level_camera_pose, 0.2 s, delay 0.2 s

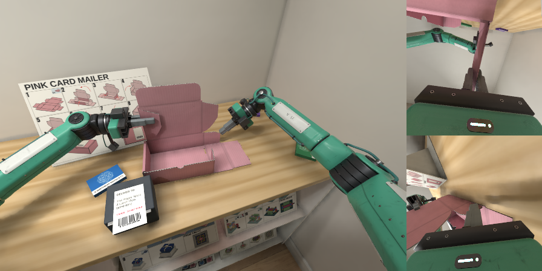R 82 440 554, -75 64 -17, 63 77 11, 0. L -177 320 467, 98 2 21, -21 -4 98, 8. Base. Camera 488, 0 64 77, 100 0 0
R520610389425564483563577511000 L456580367598502521479496598008 B500500500

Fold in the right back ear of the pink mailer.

R516615381424565489563576517000 L456582367598504522478497598000
